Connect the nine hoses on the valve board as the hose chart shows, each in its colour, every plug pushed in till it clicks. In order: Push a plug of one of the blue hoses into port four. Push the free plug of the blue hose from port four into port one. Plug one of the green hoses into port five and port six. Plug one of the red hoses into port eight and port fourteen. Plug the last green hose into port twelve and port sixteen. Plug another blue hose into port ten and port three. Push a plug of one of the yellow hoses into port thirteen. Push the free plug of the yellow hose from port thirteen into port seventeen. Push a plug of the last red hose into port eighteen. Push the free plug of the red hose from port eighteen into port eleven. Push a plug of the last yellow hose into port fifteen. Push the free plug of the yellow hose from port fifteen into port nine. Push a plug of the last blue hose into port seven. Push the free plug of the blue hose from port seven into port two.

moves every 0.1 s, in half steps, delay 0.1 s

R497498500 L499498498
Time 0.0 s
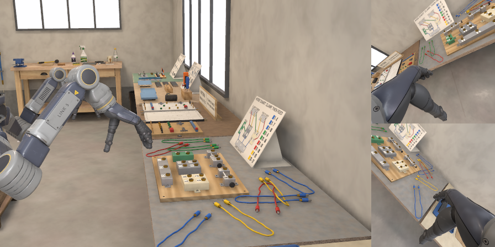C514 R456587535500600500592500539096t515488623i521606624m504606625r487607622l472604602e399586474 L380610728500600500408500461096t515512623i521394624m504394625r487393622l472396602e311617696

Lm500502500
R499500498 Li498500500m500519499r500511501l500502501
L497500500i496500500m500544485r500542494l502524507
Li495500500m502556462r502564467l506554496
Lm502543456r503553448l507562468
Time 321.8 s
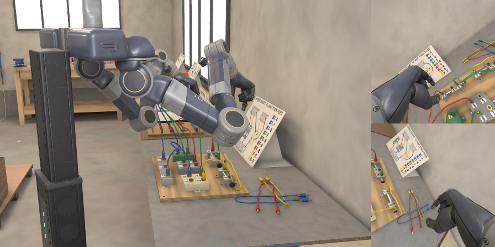C514 R548576611505600495578499562014t515527624i516567625m507543574r490540566l479539560e531573534 L505587701514599502402514487014t515473624i515432626m507456574r490459565l479461559e456595652

R543556414471538481500e497464445
R542570425471538484500e493494473
R538582437471536487500e494508492
R534592448470534490500
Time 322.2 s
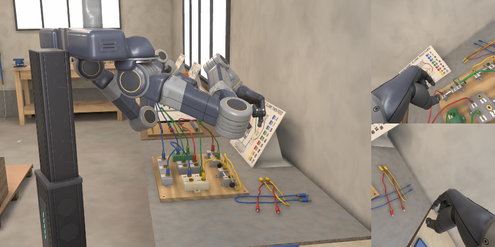C514 R559588588515593467594497534014t515527624i516567625m507543574r490540566l479539560e531564521 L505587701514599502402514487014t515473624i515432626m507456574r490459565l479461559e456595652

R530600456471532491500
R524606465471530491500
R520610473472530493500e498536544
R513608481476530495500e497536554
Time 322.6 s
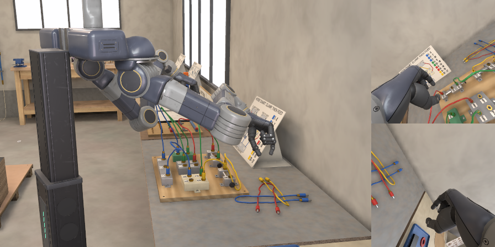C514 R566610576510582444599495510014t515527624i516567625m507543574r490540566l479539560e529570524 L506587701514599502402514487014t515473624i515432626m507456574r490459565l479461559e456595652

R509600488478526497500e494538559 L497500500
R504576495483518497500e493530552
R500548497489512498500
R499522498
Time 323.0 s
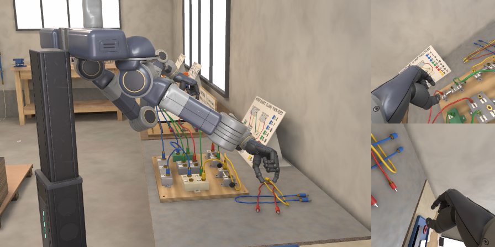C514 R569631573500572430599492492014t515527624i516567625m507543574r490540566l479539560e528578535 L506587701514599502402514487014t515473624i515432626m507456574r490459565l479461559e456595651

hold
hold
hold
R499500498
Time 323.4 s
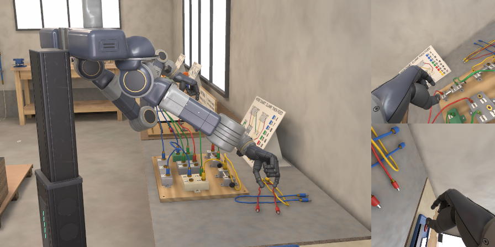C514 R569634573498570429599492489014t515527624i516567625m507543574r490540566l479539560e528579538 L505587701514599502402514487014t515473624i515432626m507456574r490459565l479461559e456595651

hold
hold
L498500501
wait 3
B503501500
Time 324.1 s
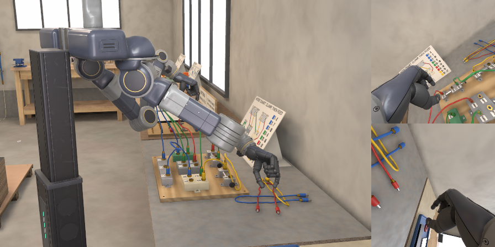C514 R569634573498570429599492490014t515527624i516567625m507543574r490540566l479539560e528579537 L506587702514599502402514487014t515473624i515432626m507456574r490459565l479461559e456595652

R497498500 B513505500
L498500501 B526510500
B535514499
B537515499
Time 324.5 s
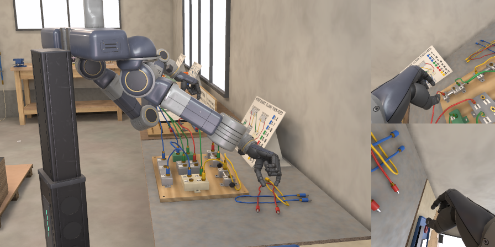C514 R571633576499571429599492490014t515527624i516567625m507543574r490540566l479539560e531579542 L508586705514599502402515487014t515473624i515432626m507456574r490459565l479461559e459595656

B533513500
B522509500
hold
hold
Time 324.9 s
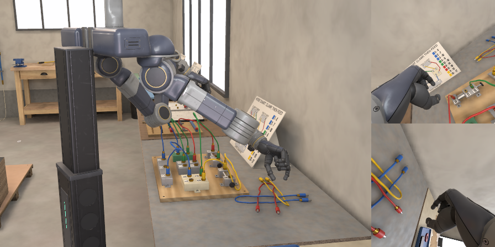C514 R582634591498570428599492490014t515527624i516567625m507543574r490540566l479539560e540579554 L519589720513599501402513487014t515473624i515432626m507456574r490459565l479461559e468595669

hold
hold
hold
hold
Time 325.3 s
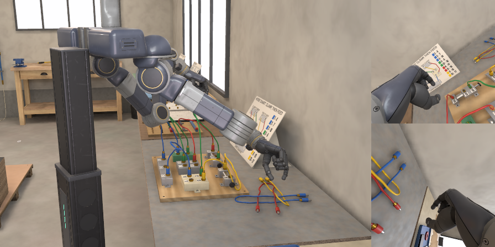C514 R580633588498571429599492489014t515527624i516567625m507543574r490540566l479539560e540579554 L517586717514599502402515488014t515473624i515432626m507456574r490459565l479461559e468596668

hold
hold
hold
hold
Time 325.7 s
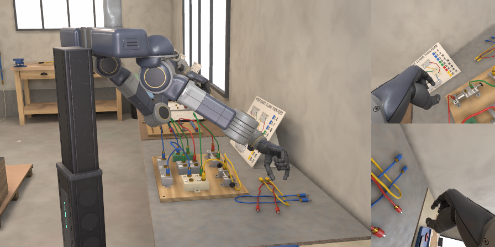C514 R581634590498570429599492489014t515527624i516567625m507543574r490540566l479539560e540579554 L518588719514599501402514488014t515473624i515432626m507456574r490459565l479461559e468595668

R499518498 L486492488
R501540502500498500500 L475486476
R501562502 L459476461
R502576499502498499500 L446466450e478514511
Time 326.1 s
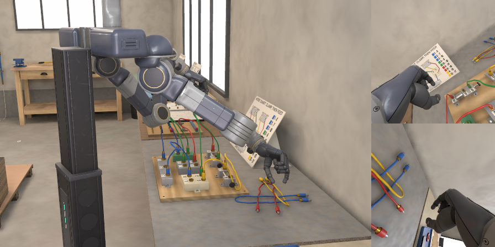C514 R581637589498570429599492490014t515527624i516567625m507543574r490540566l479539560e539581555 L516586716514599502402514487014t515473624i515432626m507456574r490459565l479461559e468596668

R499568498502496499500 L450468455502500499500e440528554
R497548500 L464480467500500500500e422528572
R498526501 L477492479e443514551
R498508501
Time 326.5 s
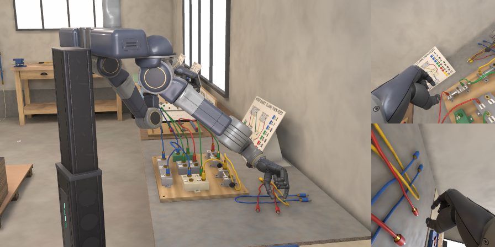C514 R582652589500570429599492492014t515527624i516567625m507543574r490540566l479539560e536586558 L506580706514599503402515487014t515473624i515432626m507456574r490459565l479461559e457601676

L499500498
hold
hold
hold
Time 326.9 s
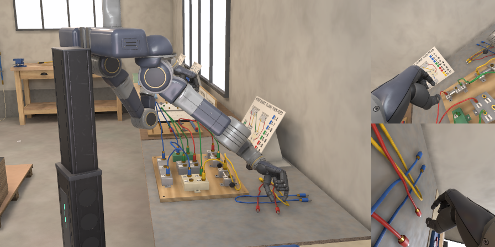C514 R582654589500571429599492492014t515527624i516567625m507543574r490540566l479539560e535586559 L505580706514599502402514488014t515473624i515432626m507456574r490459565l479461559e454601678

R497496500
R498496501 L494498502
R498496501
hold
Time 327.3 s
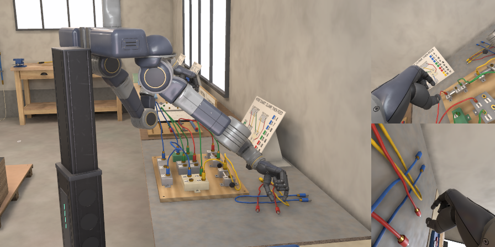C514 R582653589500571429599492492014t515527624i516567625m507543574r490540566l479539560e535586559 L505579706514599502402514488014t515473624i515432626m507456574r490459565l479461559e454601679

hold
R499518498
R499538498
R497544500500498500500
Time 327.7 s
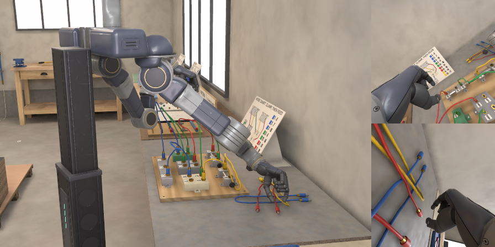C514 R582656589500571429599492492014t515527624i516567625m507543574r490540566l479539560e535587559 L505579706514599502402514488014t515473624i515432626m507456574r490459565l479461559e454601679

R497538500
R497522500e485518511
Re476526501
Re468532496
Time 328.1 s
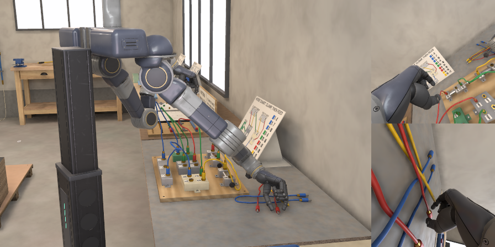C514 R582663590500571429599492492014t515527624i516567625m507543574r490540566l479539560e532590562 L505579706514599502402514488014t515473624i515432626m507456574r490459565l479461559e454601679

R496498498500500500500e464534499
Re465532503
Re466528505
Re466526508
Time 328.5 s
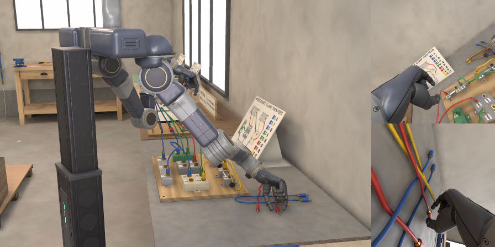C514 R582663590500571429599492492014t515527624i516567625m507543574r490540566l479539560e524597562 L505579706514599502402514488014t515473624i515432626m507456574r490459565l479461559e454601679

Re465524510
Re467522512
R499500498e468522514
Re469520515
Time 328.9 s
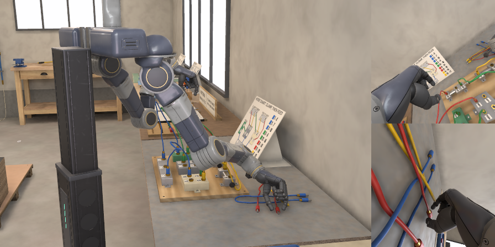C514 R582663590500571429599492492014t515527624i516567625m507543574r490540566l479539560e517603563 L505579706514599502402514488014t515473624i515432626m507456574r490459565l479461559e454601679

Re470516517
Re471514518
Re473512520
Re473510520
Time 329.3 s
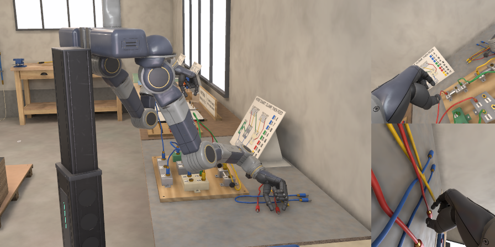C514 R582663590500571429599492492014t515527624i516567625m507543574r490540566l479539560e509607567 L505579706514599502402514488014t515473624i515432626m507456574r490459565l479461559e454601679

Re475508521
Re477508519
Re478506521
Re478504521
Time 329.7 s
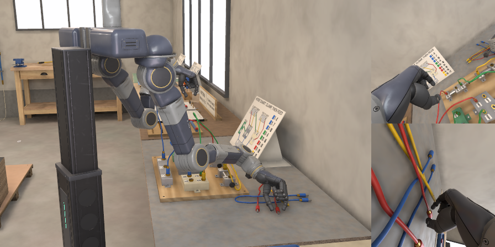C514 R582663590500571429599492492014t515527624i516567625m507543574r490540566l479539560e503609571 L505579706514599502402514488014t515473624i515432626m507456574r490459565l479461559e454601679

Re481504521
Re483504520
Re484502522
R497500500t500502500i500498500e484500522
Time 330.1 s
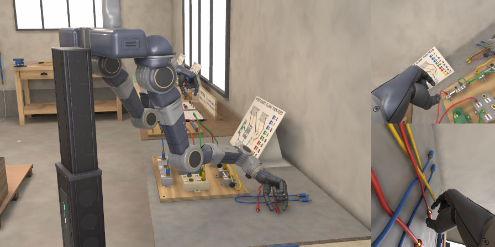C514 R582663590500571429599492492014t515527624i516567625m507543574r490540566l479539560e499611575 L505579706514599502402514488014t515473624i515432626m507456574r490459565l479461559e454601679

R497510500t500504500i500496500e492498516
R498518497
R498516497t501503500i500496500
Rt503504500i500496500
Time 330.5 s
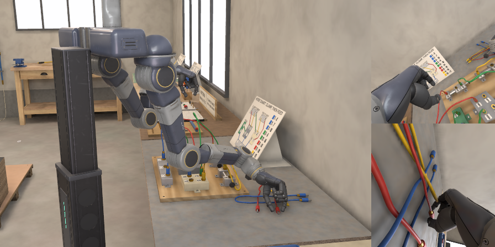C514 R582664590500570429599492492009t511530624i515564625m507543574r490540566l479539560e496610578 L504579706514599502402515488014t515473624i515432626m507456574r490459565l479461559e454601679

Ri500495500
Rt504504501i501494500
R498510494t504505501i501493500
Rt504505500i501492499
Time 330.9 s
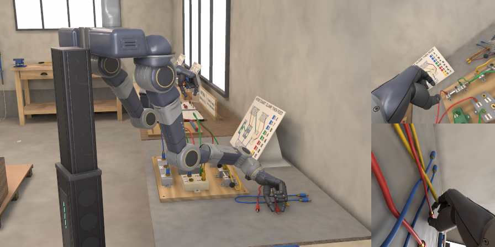C514 R582664590501570429599491493007t511531624i515563626m507543574r490540566l479539560e497610579 L504580706514599502402514488014t515473624i515432626m507456574r490459565l479461559e454601679

R497500492t504507500i501491499
R495488494t504508500i501490499
R499476498500500500500t503507498i501492498 L499498496
R499468506496498495500t502519493i503482493m500500498r500500498l500500498
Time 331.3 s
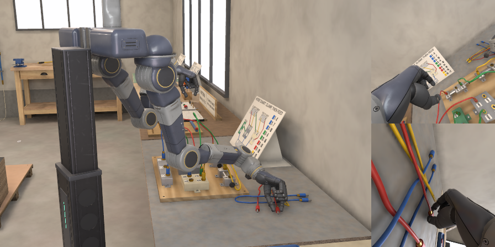C514 R581663590500570429599492492003t513533626i515559627m507543574r490540566l479539560e496611578 L505580706514599502402514488014t515473624i515432626m507456574r490459565l479461559e454601679

R498452514492494493500t502521491i503480491m500500497r500500497l501500497
R497436520488492491500t502519493i503482493m500500497
R498426521487492489500m500500497r500500497l501501497
R499424523489492488500t504518494m500500497r500500497
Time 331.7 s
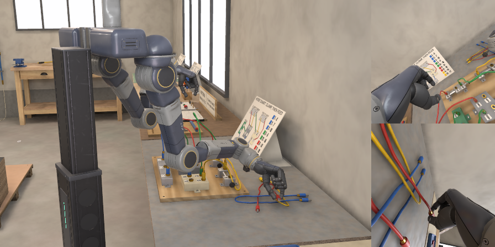C514 R582653592506567426599487497002t512535624i516558626m507544572r490540563l479539557e495611578 L505579706514599502402514488014t515473624i515432626m507456574r490459565l479461559e454601679

R499424526489492488500m500500497l501500498
R499424526486492488500i503482493m500500497r500500497l500500498
R498426528486490488500
R499428533486488488500m500500497r500501497l500500498
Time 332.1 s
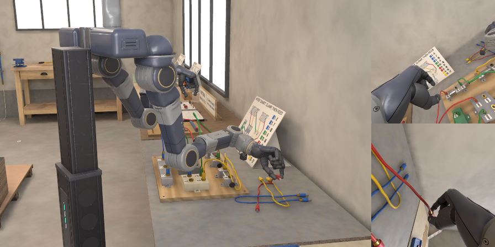C514 R582634599518557420597477506002t512534624i516558626m507544568r490540560l479540554e495611578 L505579706514599502402514488014t515473624i515432626m507456574r490459565l479461559e454601679

R500430537486488488500
R500430534486488488500m500500497r500501498l500501498
R500430534485488489500
R499430536485488489500
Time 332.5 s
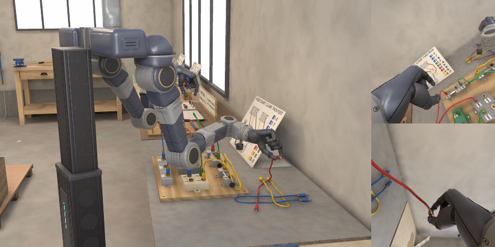C514 R583620606529548417594471516002t512534625i516558626m507544565r490541558l479540553e497610581 L505579706514599502402514488014t515473624i515432626m507456574r490459565l479461559e454601679

R499430536486488488500m500501498r499501499l500501499
R500430534486488488500t504520493i504481492
R501428532486488488500t504523491i504477490r500502499
R500424527487490489500t504527489i504474488
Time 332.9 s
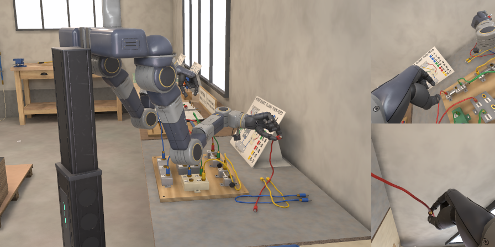C514 R584602615542533415589464530002t512535624i518558626m507545563r490542556l478542551e499608584 L505579706514599502402514488014t515473624i515432626m507456574r490459565l479461559e454601679

R500418520490490490500t506530487i503472486
R498416514491490492500t509531485i503469483
R499412508490490493500t512534484i505466481
R498412507491490494500
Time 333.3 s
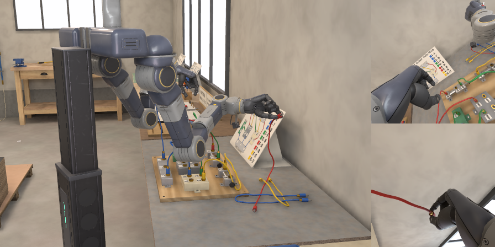C514 R584584620550523417583461539000t507536623i516557626m507545562r490543556l478542551e502607586 L505580706514599502402514488014t515473624i515432626m507456574r490459565l479461559e454601679

R498412507492490493500
R499412508494492492500t514534483
R499410508495492494500
R499410508494492495500
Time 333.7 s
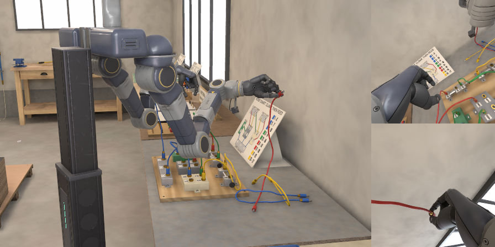C514 R584564622557516419579460547000t508536623i516557626m507545562r490543556l478542551e506604589 L505579706514599502402514488014t515473624i515432626m507456574r490459565l479461559e454601679

R498412507492492493500
R498412507494492492500
R498412507495492494500
R499410508495492494500t515534484i507467482
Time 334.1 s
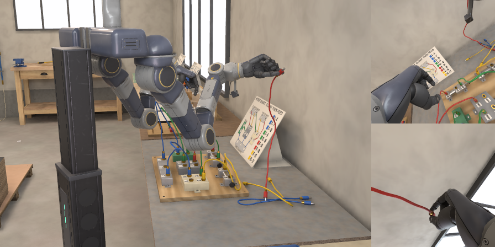C514 R584547624562510422574459553000t508536623i516557626m507545562r490543556l478542551e511599594 L505580706514599502402514488014t515473624i515432626m507456574r490459565l479461559e454601679

R499410508494492492500
R498412507494492492500
R498414507494492492500
R499420506495492494500
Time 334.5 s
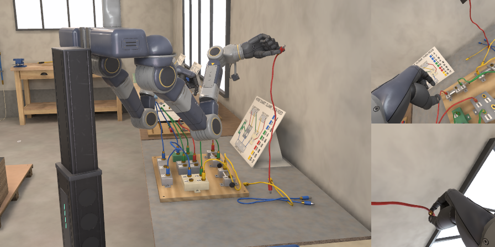C514 R585524626567503426568457560001t511535624i516557626m507545562r490543556l478542551e517592600 L505580706514599502402514488014t515473624i515432626m507456574r490459565l479461559e454601679

R498450501
R497482500
hold
Rt505536482
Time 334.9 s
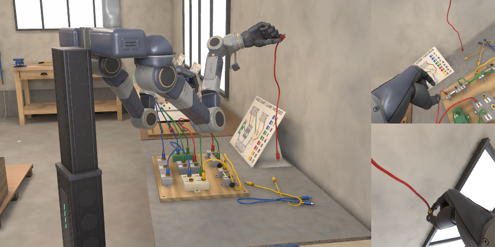C514 R585515627569500428565457562002t517534625i516557626m507545562r490543556l478542551e520586604 L505580706514599502402514488014t515473624i515432626m507456574r490459565l479461559e454601679

hold
hold
R499500496
R498502494t502536482i507467482
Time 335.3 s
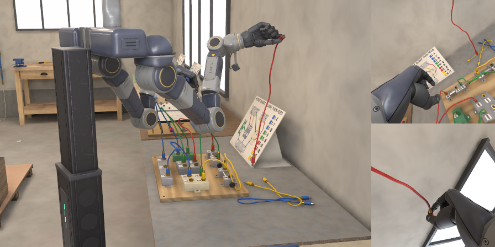C514 R585516627569500428565457562002t518535625i516557626m507545562r490543556l478542551e520586604 L505579706514599502402514488014t515473624i515432626m507456574r490459565l479461559e454601679

hold
hold
hold
hold
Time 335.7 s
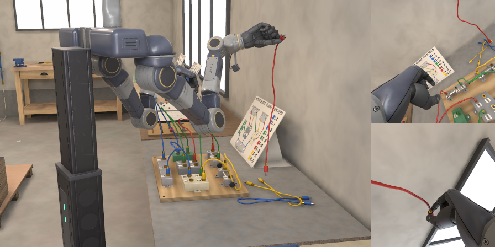C514 R585516627569500428565457562002t517535625i516557626m507545562r490543556l478542551e520586603 L505579706514599502402514488014t515473624i515432626m507456574r490459565l479461559e454601679

R499484498500498497500t502535483
R498472501
R497478500
R499492498
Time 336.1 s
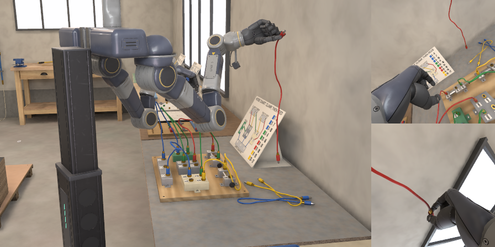C514 R585512628570499428564456563002t515535624i516558626m507545562r490543556l478542551e520585604 L505579706514599502402514488014t515473624i515432626m507456574r490459565l479461559e454601679

hold
hold
hold
hold
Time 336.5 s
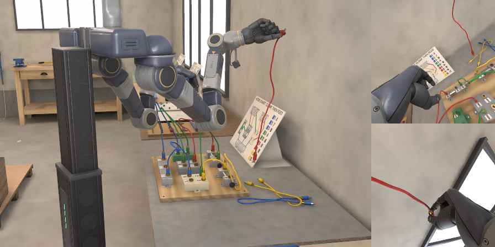C514 R585512628570499428564456563001t512535624i516558626m507545562r490543556l478542551e521584604 L505580706514599502402514488014t515473624i515432626m507456574r490459565l479461559e454601679

hold
hold
hold
hold
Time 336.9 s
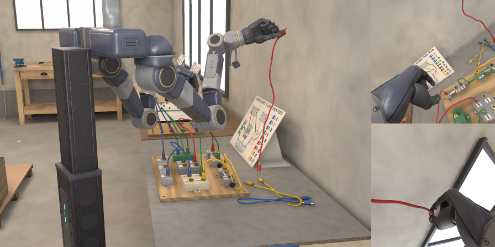C514 R585512628570499428564456563000t508536623i516557626m507545562r490543556l478542551e521584604 L505579706514599502402514488014t515473624i515432626m507456574r490459565l479461559e454601679

Rt513534484
hold
hold
hold
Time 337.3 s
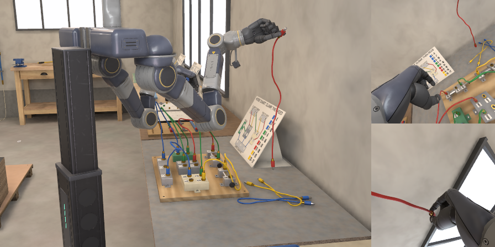C514 R585512628570499428564456563000t507536623i516557626m507545562r490543556l478542551e521584604 L505580706514599502402514488014t515473624i515432626m507456574r490459565l479461559e454601679

hold
Rt515534484
hold
hold
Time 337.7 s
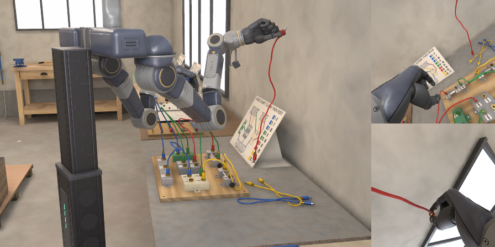C514 R585512628570499428564456563000t508536623i516557626m507545562r490543556l478542551e521584604 L505580706514599502402514488014t515473624i515432626m507456574r490459565l479461559e454601679

hold
hold
hold
Rt515535483
